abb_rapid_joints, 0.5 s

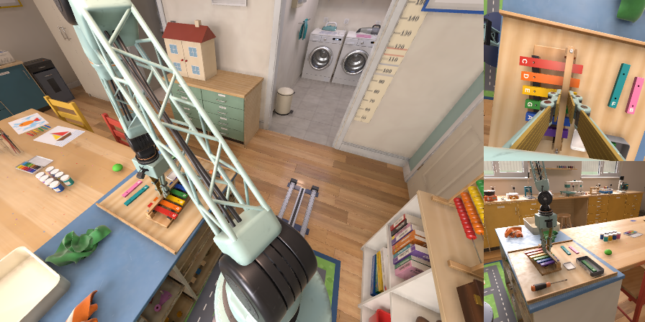R joints 21 49 119 2 12 64, 646 -228 845, 0 1 -100, 100 5 0, 17. Torso joints 214. Camera 16 137 1648, 32 -65 -69, -90 -44 0
MoveAbsJ [20.6,49.0,119.4,2.4,11.8,64.5], vmax, fine, tool0;
g_MoveTo 16.6;
Set_torso [214.1];

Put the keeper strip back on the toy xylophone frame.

MoveAbsJ [20.4,49.1,119.7,1.2,11.0,65.7], vmax, fine, tool0;
g_MoveTo 31.6;
